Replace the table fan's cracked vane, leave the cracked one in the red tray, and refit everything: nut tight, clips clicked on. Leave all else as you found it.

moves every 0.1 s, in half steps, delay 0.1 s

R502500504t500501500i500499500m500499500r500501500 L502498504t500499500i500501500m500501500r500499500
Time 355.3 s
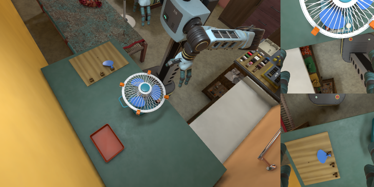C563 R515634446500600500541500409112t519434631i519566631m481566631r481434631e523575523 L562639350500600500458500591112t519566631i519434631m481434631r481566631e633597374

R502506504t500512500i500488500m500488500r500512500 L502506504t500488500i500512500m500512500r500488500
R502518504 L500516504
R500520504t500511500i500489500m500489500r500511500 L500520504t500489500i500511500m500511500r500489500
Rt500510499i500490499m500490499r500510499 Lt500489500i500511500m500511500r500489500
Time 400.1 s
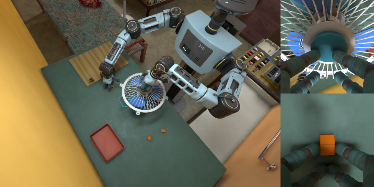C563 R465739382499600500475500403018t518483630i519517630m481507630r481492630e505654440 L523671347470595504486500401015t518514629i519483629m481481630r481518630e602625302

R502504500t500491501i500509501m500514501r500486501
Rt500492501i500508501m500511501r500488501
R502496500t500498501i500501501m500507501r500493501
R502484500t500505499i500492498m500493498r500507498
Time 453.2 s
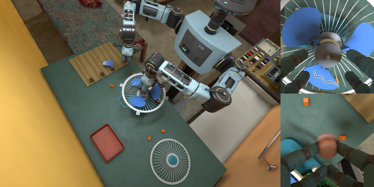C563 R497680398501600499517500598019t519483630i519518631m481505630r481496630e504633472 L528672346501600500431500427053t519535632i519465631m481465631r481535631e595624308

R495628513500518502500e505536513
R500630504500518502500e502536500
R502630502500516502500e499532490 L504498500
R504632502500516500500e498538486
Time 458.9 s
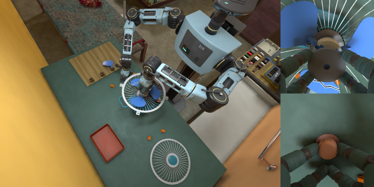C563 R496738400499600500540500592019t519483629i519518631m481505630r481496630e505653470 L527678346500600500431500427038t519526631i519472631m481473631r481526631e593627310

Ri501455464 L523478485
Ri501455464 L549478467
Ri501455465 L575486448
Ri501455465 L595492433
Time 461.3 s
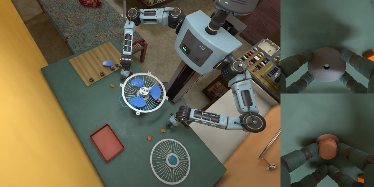C563 R496738400499600500540500592019t519483629i519518630m481505630r481496630e505653470 L582733310500600500431501427037t519526631i519472631m481473631r481526631e649646291

Ri501455464 L500540502
Ri501455464 L500526500
Ri501455464
Ri501455464
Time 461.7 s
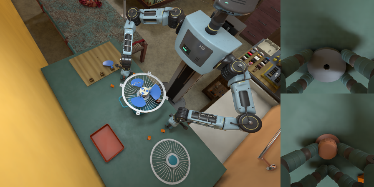C563 R496738400499600500540500592019t519483629i519518630m481505630r481496630e505653470 L582739310500600500431500427037t519526631i519472631m481473631r481526631e647649291

Ri501455464
Ri501455464
Rt500522490i501462476m500468475r500532475 Lt500491498i500513497m500513497r500488497
Rt500508497i501485494m500487493r500512493 Lt500497499i500504499m500504499r500496499
Rt500499500i500501500m500501500r500499500 Lt500501500i500499500m500499500r500501500
R500506500t500497500i500504500m500503500r500497500 Lt500503500i500497500m500497500r500503500
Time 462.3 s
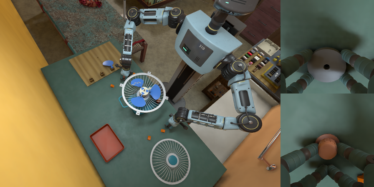C563 R496738400499600500540500592019t519482630i519518630m481505630r481495630e505653470 L582739310500600500431500427038t519526631i519472631m481473631r481526631e647649291

Rt500496500i500505500m500505500r500496500 Lt500505500i500495500m500495500r500505500
Rt500491500i500509500m500516500r500484500 Lt500508500i500493500m500493500r500508500
Rt500489501i500510501m500516500r500484500 Lt500508501i500492501m500492501r500509501
Ri500511502m500515501r500483501 Lt499508501i500492501m500492501r500509501
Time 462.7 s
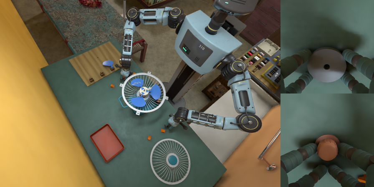C563 R496739400499600501540500592028t519477630i519522630m481511630r481490630e505653469 L582739310500600500431500427044t519530630i519469630m481470630r481529630e647649291

Rt500500502i500509502m500511501r500487501 Li500493501m500493501r500508501
Rt500504501i500500501m500507501r500491501 Lt499505501i500494501m500493501
Ri500497500m500502500r500497500
Rt500505498i500491498m500491498r500509498 Li500495501
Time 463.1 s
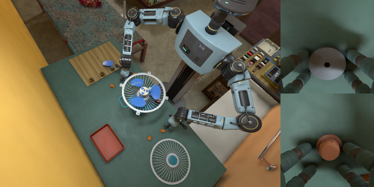C563 R496739400500600500539500592043t519471631i519530631m481526631r481474631e505653469 L582739310500600500431500427053t518535631i519465631m481466631r481535631e647649291

Rt500515495i500476492m500476492r500525492 Lt500499500i500503500m500503500r500497500
Rt500523491i500465485m500465484r500536484 Lt500493499i500511499m500510499r500489499
Rt500518493i500472488m500473487r500527487 Lt500489498i500517497m500517497r500482497
Rt500510498i500484495m500491498r500509498 Lt500488498i500519497m500519497r500481497
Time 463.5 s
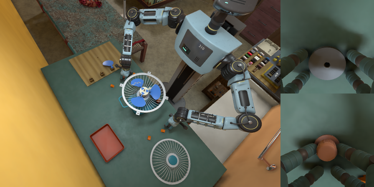C563 R496739400500600500540500592020t519481628i519517628m481507625r481493625e505653470 L582739310500600500431500427053t518535631i519465631m481466631r481536631e647649291

R500498500t500504500i500493499m500501502r500498502 L500504500t500494499i500510498m500509498r500489498
R502488500t500497502i500503502m500511505r500489505 L502492500t500499501i500501501m500500501r500500501
R502474500t500496502i500505502m500512505r500488505 L500478500t500501501i500498501m500497501r500503501
R500458500 L500462500
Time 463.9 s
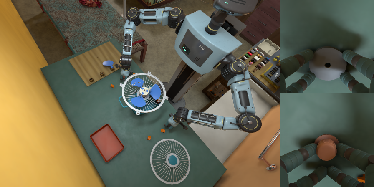C563 R496738400500600500540500592022t519480629i519519629m481508627r481492627e505653470 L582739310500600500431500427040t518529630i519473630m481474630r481528630e647649291

R502446502500502500500i500502500m500504501r500496501 L502446504m500499500r500501500
R502426502500508500500m500504500r500497500 L502424504498502502500m500499500
R502404502500516500500t500494500i500505500m500509500r500492500 L500400504496504504500t500506500i500494500m500493500r500505500
R502384502500522498500t500493500i500508500m500512500r500488500 L498382504494506505500t500518500i500481500m500481500r500517500
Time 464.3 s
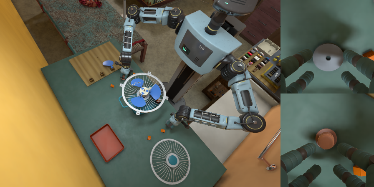C563 R496729400500600500541500591029t519477631i519522630m481517630r481483630e505650472 L582730310500600500431500427042t518530631i519471631m481472631r481530631e650646291

R500374502500526500500i500508501m500511501r500489501e500458516 L498372504494508505500t500523500i500476500m500476500r500523500
R500370500500526500500t500497500e497452508 L498368504494508505500
R500370500500526500500 L498366504496508504500e518464500
R502368500502526498500r500498500 L498368504496508504500e513466505
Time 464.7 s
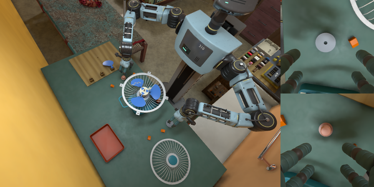C563 R496708400499600500554501584043t519470631i519529631m481529631r481471631e505642476 L581708310496600496428494430083t518551631i519451631m481451631r481549631e656639292

R500368502502528498500e498464498 L497366506494508505500e502462502
R491370507502530498500 L486370518494508505500
R477376515500530500500 L471378529493508507500
R454392525500530500500 L449400550493510507500
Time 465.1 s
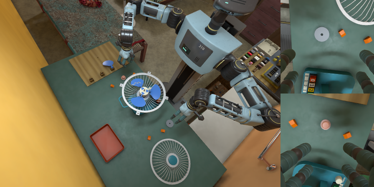C563 R496685400500600500567500574044t519470631i519530631m481530631r481470631e505635476 L580685311492599493426490434090t518553631i519447631m481447631r481553631e657633292

R437416535500528500500 L429428568493510507500
R435446535500524500500 L412460582494510505500e373464500
R447470532500518500500 L405484589494508505500
R468484520 L403500591495508507500
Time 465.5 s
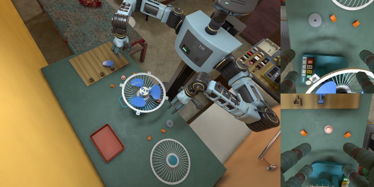C563 R486669405500600500579500562044t519470631i519530631m481530631r481470631e506632477 L569671321488599490422484439090t518553631i519447631m481447631r481553631e641627290

L403506591495508507500
L403508591495508509500
L403510591495506509500e377490554
L404510593495506509500e386486563
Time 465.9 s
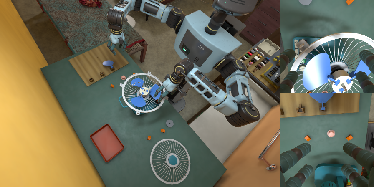C563 R482667407500600500581500558044t519470631i519530631m481530631r481470631e506631478 L551671336485598486420480443090t518553631i519447631m481447631r481553631e617624295

L403510591495508507500
L403508591495508507500
L405512589495508509500
L414528580495508509500
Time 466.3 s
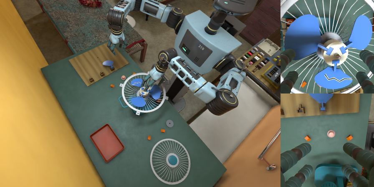C563 R482667408500600500581500558044t519470631i519530631m481530631r481470631e506631478 L533673352482597483419476447090t518553631i519447631m481447631r481553631e597622307

L429548566
L454556543499504506500
L478554522
L495536507
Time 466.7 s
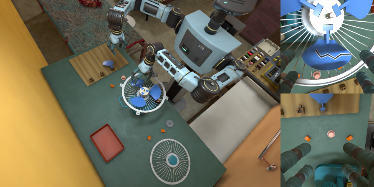C563 R482668408500600500581500558044t519470631i519530631m481530631r481470631e506631478 L519680364479596482417472451090t518553631i519447631m481447631r481553631e585625320

hold
hold
L502502500
hold
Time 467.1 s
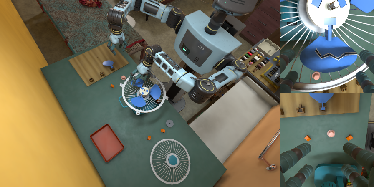C563 R482667407500600500581500558044t519470631i519530631m481530631r481470631e506631478 L518684365477596482418471451090t518553631i519447631m481447631r481553631e584627320

hold
hold
R506498497 L504498498
L506498497
R506500497
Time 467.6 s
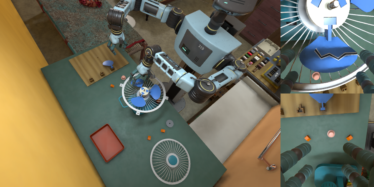C563 R482668407500600500581500558044t519470631i519530631m481530631r481470631e506631478 L518684365477596482418471451090t518553631i519447631m481447631r481553631e584628320

hold
hold
hold
L498508496498498500500
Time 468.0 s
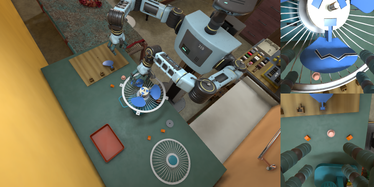C563 R482668407500600500581500558044t519470631i519530631m481530631r481470631e506631478 L518684364477596482418471451090t518553631i519447631m481447631r481553631e584627320

L495518490498494500500
L493524491
R502498500 L495526490
L495526492e498506502
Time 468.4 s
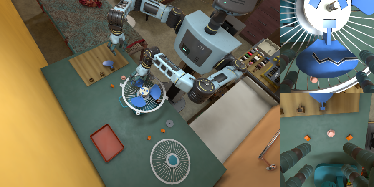C563 R482668407500600500581500558044t519470631i519530631m481530631r481470631e506631478 L517688363478596480419471449090t518553631i519447631m481447631r481553631e584629321

L497524494
hold
L502506498
hold
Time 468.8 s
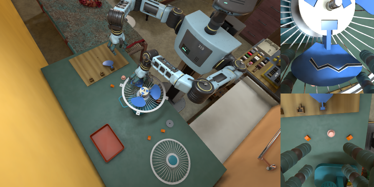C563 R482668407500600500581500558044t519470631i519530631m481530631r481470631e506631478 L516691363478595480419471449090t518553631i519447631m481447631r481553631e583630321

Lt500495500i500505500m500506500r500494500
hold
L502500500t500495500i500505500m500506500
Lt500495500i500505500m500507500r500494500
Lt500495500i500506500m500507501r500494500
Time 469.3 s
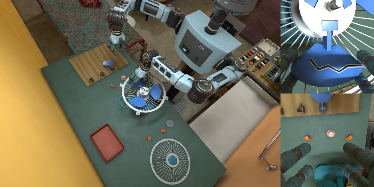C563 R482668407500600500581500558044t519470631i519530631m481530631r481470631e506631478 L516691362478596481419471449082t518549631i519451631m481449630r481548631e583630321

Lt500495500m500507501r500494500
Lt501500500i500501500m500502501r500494500
Lt500497500i500506500m500507500
Lt500492500i500513500m500514500r500489500
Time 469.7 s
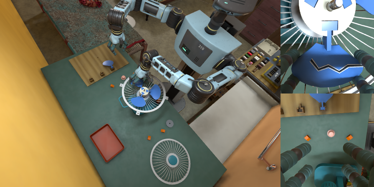C563 R482668407500600500581500558044t519470631i519530631m481530631r481470631e506631478 L516691362478596481419471449076t519546631i519453631m481453631r481543631e583630321

Lt500487499i500520499m500521499r500483499
L502496500502500502500t500489500i500520499m500521499
L502488498509498505500m500521499
L500478498511498507500r500485499
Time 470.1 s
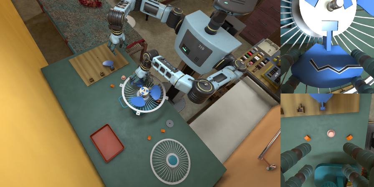C563 R482668407500600500581500558044t519470631i519530631m481530631r481470631e506631478 L516691363478596481419471450069t519541631i519455631m481455631r481540631e583630321

L502468498i500518499m500518499
L504468500
L504468502
L502474502
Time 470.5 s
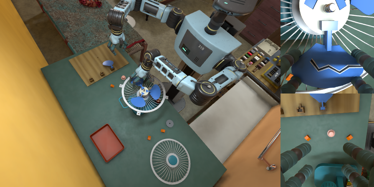C563 R482668407500600500581500558044t519470631i519530631m481530631r481470631e506631478 L516687362475596485420471448069t519541631i519456631m481458631r481540631e585629318

hold
hold
hold
hold
L504480500
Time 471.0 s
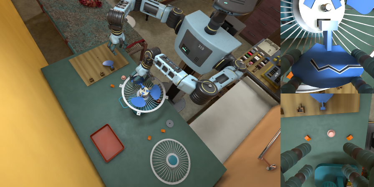C563 R482668407500600500581500558044t519470631i519530631m481530631r481470631e506631478 L516684362475596485420471448069t519541631i519456631m481458631r481540631e585628318

L504460500
L504430500
L504412500
L504414500
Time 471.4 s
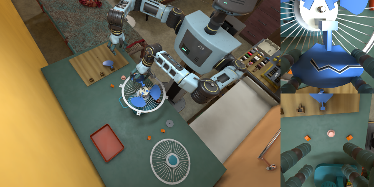C563 R482668407500600500581500558044t519470631i519530631m481530631r481470631e506631478 L516676362475596485420471448069t519541631i519456631m481458631r481540631e586625318

L504432500
L504460500
L502480500
Li501518499m501515499r501485499
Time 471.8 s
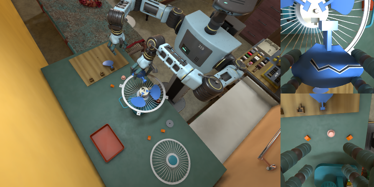C563 R482668407500600500581500558044t519470631i519530631m481530631r481470631e506631478 L516665362475596485420471448069t519541631i519456631m481458631r481540631e586620319

hold
hold
Li501518499m501515499r501485499 B501500497
Li501518499m501515499r501485499 B504498487
Li501518499m501515499r501485499 B509497472
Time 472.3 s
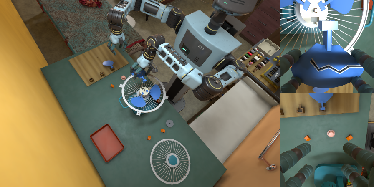C563 R482668408500600500582500558044t519470631i519530631m481530631r481470631e506631478 L516665363475596485419471448069t519541631i519456631m481458631r481540631e586620320

Li501518499m501515499r501485499 B514495457
Li502518499m502515499r502485499 B518493446
Li502518499m502515499r502485499 B520492437
Li502518499m502515499r502485499 B522491431
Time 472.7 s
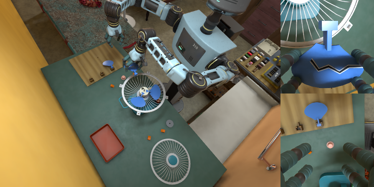C563 R475668425500600500589500546044t519470631i519530631m481530631r481470631e508631489 L502665376473596489413471460069t519541631i519456631m481458631r481540631e569620323

R506496501500500500500 Li502518499m502515499r502485499 B523491428
Li502518499m502515499r502485499 B523491429
Li502518499m502515499r502485499 B521491432
Li502518499m502515499r502485499 B519492439
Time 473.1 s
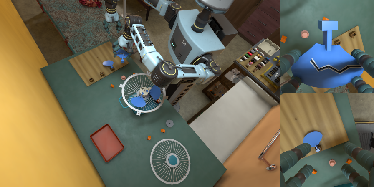C563 R470668454500600500597500526044t519470631i519530631m481530631r481470631e516631509 L486665400472596495406471479069t519541631i519456631m481458631r481540631e540620333

R504498498 Li502518499m502515499r502485499 B517493448
Lt498492500i502518499m502515499r502485499 B513495460
Li502518499m502515499r502485499 B508497474
Li502518499m502515499r502485499 B503499489
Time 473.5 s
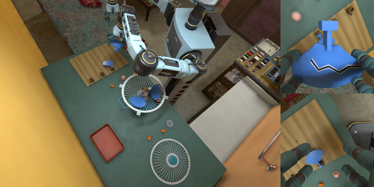C563 R470668474500600500599500512044t519470631i519530631m481530631r481470631e525631523 L478665418471596499404471493069t519541631i519456631m481458631r481540631e520620345

L506498495i502518499m502515499r502485499
Li502518499m502515499r502485499
Li502518500m502515499r502485499
Li502518500m502515499r502485499
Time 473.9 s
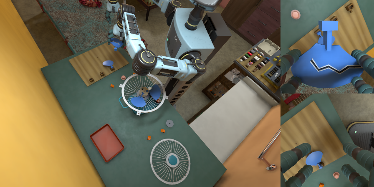C563 R471667474500600500599500511044t519470631i519530631m481530631r481470631e526631524 L478665419471596500404471494070t519542631i519456631m481458631r481540631e518620347

Li502518499m502515499r502485499
Li502518499m502515499r502485499
Li502518499m502515499r502485499
Li502518499m502515499r502485499
